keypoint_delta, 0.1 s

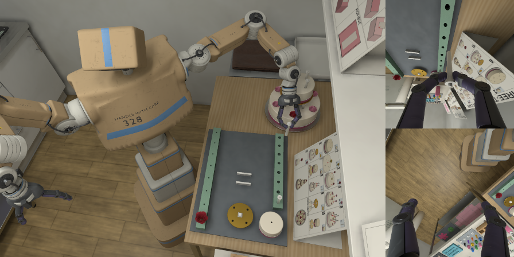R -555 836 328, 0 100 0, 88 0 48, 126, tips 0 -74 146, 0 74 147. L 309 1083 765, 1 85 -53, 100 0 3, 6, tips 0 12 146, 0 -11 146. Base. Camera 1322, -9 81 58, 99 11 0

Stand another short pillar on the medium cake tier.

R500500500500500500500500500 L509480551504499501517499498t500490496i500516493 B500500500
